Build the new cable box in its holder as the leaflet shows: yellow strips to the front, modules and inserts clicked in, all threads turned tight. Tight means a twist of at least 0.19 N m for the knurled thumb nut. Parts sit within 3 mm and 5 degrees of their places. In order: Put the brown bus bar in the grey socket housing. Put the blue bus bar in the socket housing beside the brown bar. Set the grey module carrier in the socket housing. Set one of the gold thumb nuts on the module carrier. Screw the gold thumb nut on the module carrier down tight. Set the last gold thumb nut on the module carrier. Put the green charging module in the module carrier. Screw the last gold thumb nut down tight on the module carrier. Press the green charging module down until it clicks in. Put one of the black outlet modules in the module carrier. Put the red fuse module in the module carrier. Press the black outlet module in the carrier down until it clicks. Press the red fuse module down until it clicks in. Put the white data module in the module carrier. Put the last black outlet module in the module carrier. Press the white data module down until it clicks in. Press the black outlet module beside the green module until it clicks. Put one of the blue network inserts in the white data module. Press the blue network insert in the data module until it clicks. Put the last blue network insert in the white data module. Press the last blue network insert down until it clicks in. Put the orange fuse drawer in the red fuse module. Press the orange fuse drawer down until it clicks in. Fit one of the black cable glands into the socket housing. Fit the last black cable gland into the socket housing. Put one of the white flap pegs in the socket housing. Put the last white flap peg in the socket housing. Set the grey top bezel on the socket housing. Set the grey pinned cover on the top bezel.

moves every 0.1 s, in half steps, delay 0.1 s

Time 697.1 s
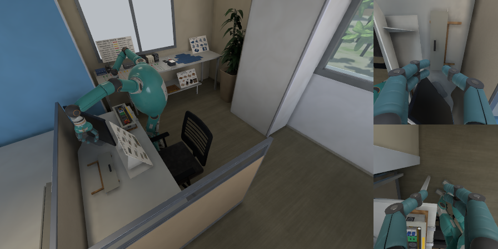C541 R294729676500600500577500564031t500475645i512524647m488523647e319635736 L342681425500600500414500448024t500521646i512480646m488480647e378617490

L500500500
hold
L500502500
L500520500
L500544500
L500570500
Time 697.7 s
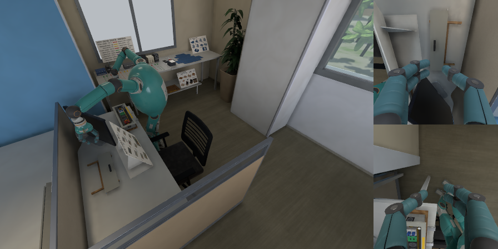C541 R294729676500600500577500564031t500475645i512524647m488523647e319635736 L342684425500600500414500448024t500521646i512480646m488480647e378617490

L500590500
L501598498498502499500
L501596498
L500596500
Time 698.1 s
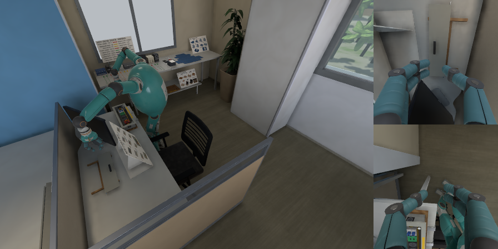C541 R294729676500600500577500564031t500475645i512524647m488523647e319635736 L342703425501600500414501449024t500521646i512480646m488480647e378623487

L500596500
L500598500
L500598500
L500596500
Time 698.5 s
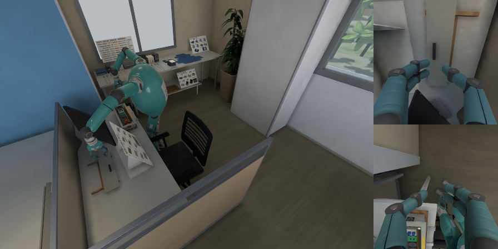C541 R294729676500600500577500564031t500475645i512524647m488523647e319635736 L342725425501600500414501449024t500521646i512480646m488480647e379634483

L500596500
L500580500
L500558500
L500532500
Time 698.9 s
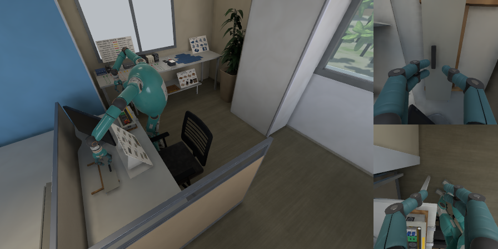C541 R294729676500600500577500564031t500475645i512524647m488523647e319635736 L342744425501600500414501449024t500521646i512480646m488480647e380649479

hold
L500500500
hold
hold
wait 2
